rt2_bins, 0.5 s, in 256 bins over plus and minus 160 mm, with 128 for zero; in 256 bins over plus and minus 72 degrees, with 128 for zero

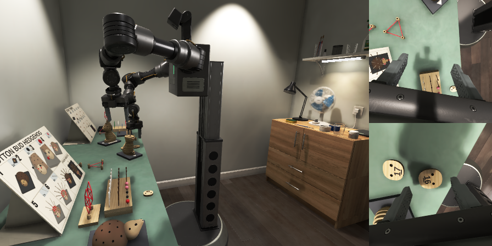R 376 -188 69, -1 -1 -100, -76 -65 1, 70. L 430 207 290, -6 -23 -97, -97 25 0, 78. Base. Camera 297 1176 480, -20 -96 -22, -98 20 2

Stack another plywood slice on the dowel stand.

0 124 133 111 129 128 119 93 134 176 151 128 128 141 74 128 128 128
